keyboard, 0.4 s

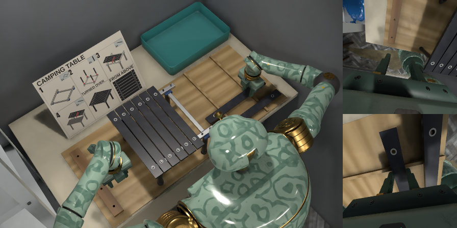R 294 1516 993, 0 100 -1, 61 -1 -79, 33. L -221 1299 502, 0 100 1, 80 -1 61, 50. Base. Camera 1557, -3 86 50, 100 3 0

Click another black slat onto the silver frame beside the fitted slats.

R> a1 r76 s1 q10 x10
